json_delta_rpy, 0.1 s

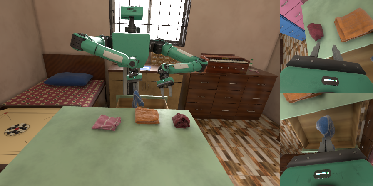R 468 61 883, 0 16 -99, 0 -99 -16, 3. L 579 271 896, 73 7 -68, -36 -81 -47, 43. Base. Camera 1516 68 1320, -92 2 -40, 0 100 4

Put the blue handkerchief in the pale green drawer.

{"right": {"position": {"x": 0.2, "y": 8.8, "z": -6.0}, "grip": 0.05}, "left": {"position": {"x": 3.4, "y": 3.7, "z": 1.7}, "rotation": {"roll": -2.5, "pitch": 2.6, "yaw": 1.9}, "grip": 0.42}}
